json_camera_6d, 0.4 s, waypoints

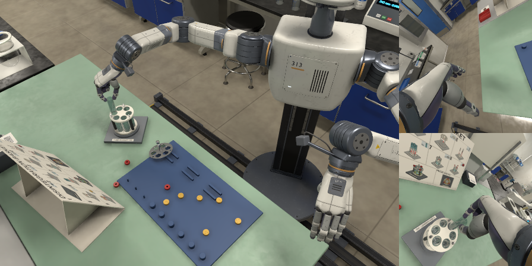R -350 -136 1262, -3 67 74, -95 21 -23, 10, tips 14 29 124, 15 63 126, 7 45 63, -10 43 56, -22 42 51. L 308 211 838, 6 67 74, 36 -70 61, 96, tips 15 12 123, 21 -106 124, 4 -106 125, -13 -107 122, -28 -104 102. Base. Camera 1008, -6 -67 -74
{"right": {"position": [-0.350, -0.136, 1.262], "rotation": [0.314, 0.706, -0.634, -0.949, 0.214, -0.231], "gripper": 0.010, "thumb": [0.014, 0.029, 0.124], "index": [0.015, 0.063, 0.126], "middle": [0.007, 0.045, 0.063], "ring": [-0.010, 0.043, 0.056], "little": [-0.022, 0.042, 0.051]}, "left": {"position": [0.308, 0.211, 0.838], "rotation": [-0.930, -0.235, 0.284, 0.364, -0.703, 0.611], "gripper": 0.096, "thumb": [0.015, 0.012, 0.123], "index": [0.021, -0.106, 0.124], "middle": [0.004, -0.106, 0.125], "ring": [-0.013, -0.107, 0.122], "little": [-0.028, -0.104, 0.102]}, "base": [0.000, 0.000, 0.000]}

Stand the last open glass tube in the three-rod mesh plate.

{"right": {"position": [-0.350, -0.134, 1.263], "rotation": [0.314, 0.706, -0.635, -0.949, 0.214, -0.232], "gripper": 0.000, "thumb": [0.015, 0.042, 0.120], "index": [0.017, 0.051, 0.122], "middle": [0.007, 0.045, 0.063], "ring": [-0.011, 0.043, 0.056], "little": [-0.022, 0.042, 0.051]}, "left": {"position": [0.308, 0.211, 0.838], "rotation": [-0.930, -0.235, 0.283, 0.364, -0.703, 0.611], "gripper": 0.096, "thumb": [0.015, 0.012, 0.123], "index": [0.021, -0.106, 0.124], "middle": [0.004, -0.106, 0.125], "ring": [-0.013, -0.107, 0.122], "little": [-0.028, -0.104, 0.102]}, "base": [0.000, 0.000, 0.000]}
